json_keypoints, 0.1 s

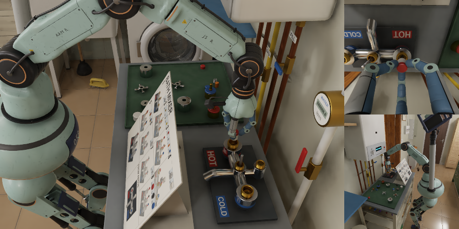R 581 -119 133, -1 0 -100, 48 88 -1, 19, tips 0 -17 146, 16 9 146, -15 9 147. Base. Camera 349 -807 827, 4 75 -66, 100 -6 0
{"arm": {"points": [582.4, -118.1, 252.7, 572.0, -135.7, 132.9, 590.9, -101.4, 132.6], "thumb": [0.0, -16.9, 146.2], "index": [16.1, 9.1, 146.3], "middle": [-14.9, 8.7, 146.7]}, "base": [0.0, 0.0, 0.000]}

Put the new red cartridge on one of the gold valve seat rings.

{"arm": {"points": [582.4, -118.1, 236.7, 575.5, -129.3, 116.8, 587.3, -107.9, 116.7], "thumb": [0.0, -10.7, 143.5], "index": [7.9, 5.2, 143.0], "middle": [-6.0, 3.6, 142.6]}, "base": [0.1, 0.1, 0.000]}
